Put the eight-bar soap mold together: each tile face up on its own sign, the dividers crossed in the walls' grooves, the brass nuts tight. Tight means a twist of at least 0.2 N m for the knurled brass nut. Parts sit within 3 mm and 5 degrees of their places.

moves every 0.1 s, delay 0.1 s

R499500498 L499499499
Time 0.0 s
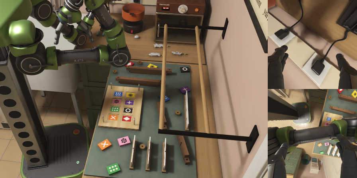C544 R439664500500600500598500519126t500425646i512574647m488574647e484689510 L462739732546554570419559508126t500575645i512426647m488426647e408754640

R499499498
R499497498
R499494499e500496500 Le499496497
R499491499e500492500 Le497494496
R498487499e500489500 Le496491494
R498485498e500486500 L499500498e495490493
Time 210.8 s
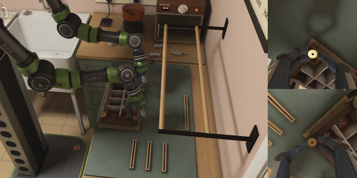C544 R504748466495600503415494552028t500477646i512522646m488522647e407683461 L511749526496600504560506420023t500522644i512481646m488482645e419683557

R501505499500447497500 L501504498499447498500t500499500
R502502500500469497500 L501502498499468498500
L500501499i500499500m500498500
R500499500500496499500
hold
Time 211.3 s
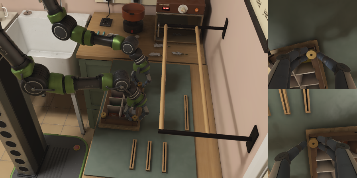C544 R505750466497600500400497507028t500477646i512522646m488522647e403685459 L512750525496600502590504457023t500521644i512480646m488481645e415684557

Lt500501500
Lt500502501i500499501m500498501
Li500498501
Rt500502500i500499500m500498500 Lt500501501i500500501m500499501
R498500500t500506500i500496500m500495500 Lt500496500i500505500m500504500
R498500501 L499499501500501500500t500496500
R498500501500504501500t500504500i500496500m500495500 L499499501500505500500t500496500i500505500m500505500
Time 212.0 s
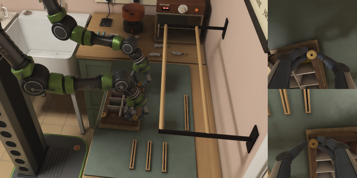C544 R505750466497600500400497507021t500481646i512519646m488519647e403685459 L511750525496600502590504456021t500520645i512482647m488482646e415684557

R498500501500510501500t500502499i500501500m500499499 L498499501500511500500t500499500i500501499m500501500
R498500500500522501500t500507497i500497499m500496498 L498499500500522500500t500495498i500504498m500503499
R498500500500535500500t500512495i500494498m500493497 L498499500500534500500t500490496i500508497m500506497
R498500500500546500500t500514494i500491497m500492497 L498499500500546500500t500488495i500509497m500507497
R497499500500554500500t500513495 L498499500500553500500m500508498
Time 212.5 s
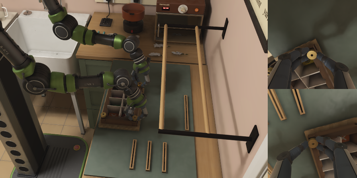C544 R505750466496600502408495540017t500483645i512517646m488516646e405684460 L511750525497600503570505429017t500518644i512484646m488484645e417684557

R497499500499560500500i500493498m500493498 L498499500499560500500i500509497m500507498
R497499500499565500500 L498498500499565500500
R497499500499569500500 L498498500499569500500
R497499501499572500500 L498499501499571500500
R497499501499574501500 L498499501499573500500
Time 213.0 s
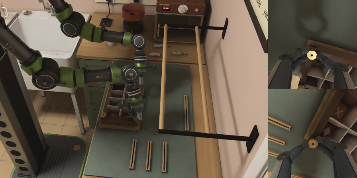C544 R504750465499600505475495597017t500483645i512517646m488516646e416679464 L511750525501600505487505401016t500518644i512484646m488484646e429678557

R497499501499574501500 L498498501499573501500
R497498501499574501500 L498498501500573501500
R497498502499573501500 L498498501500572501500
R497498502500572501500 L498498501500572501500
R498498502500571501500 L498498501500571501500
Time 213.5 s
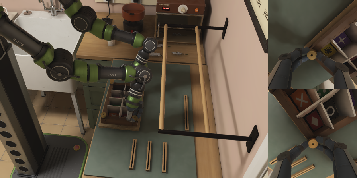C544 R504750465504600503571495571017t500483645i512517646m488516646e432669465 L511750525505600501408505460016t500518644i512484646m488484646e444668551

R498498502501570501500 L499498502500571501500
R499498502501570501500 L499498502501570500500
R499498502501570501500 L499498502501570500500
R499498502501570501500 L499498501501570500500
R500498502501570500500 L499498501501571500500
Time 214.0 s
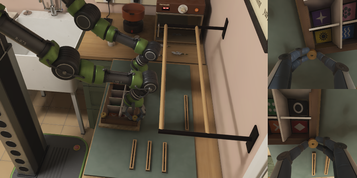C544 R504750466505600498598495480017t500483645i512517646m488516646e436665459 L511750526504600497417505555016t500518644i512484646m488484646e446664544

R500498502501571500500 L500498501501571500500
R500498501501572500500 L500498501501572499500
R500498501502573500500 L500498501501573499500
R500498501502574499500 L500498500501573499500
R500498500501574499500 L500498500501573499500
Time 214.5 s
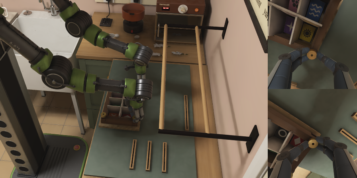C544 R504750466501600495535495407017t500483645i512517646m488516646e425674455 L511750526499600495503505600016t500518644i512484646m488484646e433674545

R500498500501574499500 L499498500501573499500
R500498500501573499500 L499498500501572499500
R500498499501570499500 L499498500501570499500
R500498499501567498500 L499498499501566499500
R499498499501562498500 L499498499500561499500
